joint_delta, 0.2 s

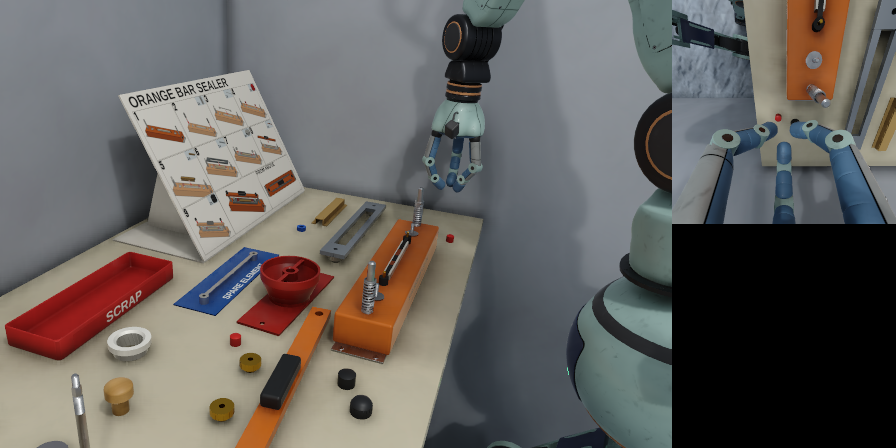R joints 33 14 123 9 35 -19, 311 -212 132, 0 0 -100, 93 -36 0, 18, tips 0 -17 147, 14 8 146, -15 9 147. Torso joints 212. Base. Camera 51 748 437, 42 -82 -38, -88 -48 7

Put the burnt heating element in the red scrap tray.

R434463518482516581499t500500500i500500500m501500500 B500500500
